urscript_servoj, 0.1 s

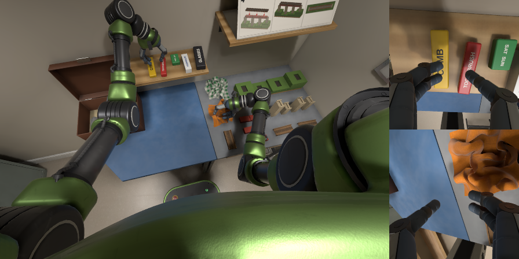R joints 29 5 90 70 -105 90, 489 -258 102, 13 48 -87, -22 -84 -50, 46, tips 0 -32 145, 12 31 147, -12 31 147. L joints -12 50 67 39 -100 109, 728 20 326, 12 0 -99, -5 -100 0, 37, tips 0 27 145, 12 -27 146, -12 -27 146. Torso joints 696. Base. Camera 93 -16 879, 40 -10 -91, -24 -97 0
servoj([0.5119, 0.0856, 1.5784, 1.2300, -1.8368, 1.5672]) # right
rq_move(161) # right
set_thumb([0.000, -0.032, 0.145]) # right
set_index([0.012, 0.031, 0.147]) # right
set_middle([-0.012, 0.031, 0.147]) # right
servoj([-0.2040, 0.8779, 1.1667, 0.6790, -1.7506, 1.9104]) # left
rq_move(180) # left
set_thumb([0.000, 0.027, 0.145]) # left
set_index([0.012, -0.027, 0.146]) # left
set_middle([-0.012, -0.027, 0.146]) # left
set_torso([0.696])
set_base([0.000, 0.000, 0.0000])

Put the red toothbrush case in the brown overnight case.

rq_move(160) # right
servoj([-0.2359, 0.8646, 1.1746, 0.6690, -1.7377, 1.8911]) # left
rq_move(184) # left
set_thumb([0.000, 0.028, 0.145]) # left
set_index([0.012, -0.027, 0.147]) # left
set_middle([-0.012, -0.027, 0.147]) # left
set_base([0.000, 0.000, 0.0002])
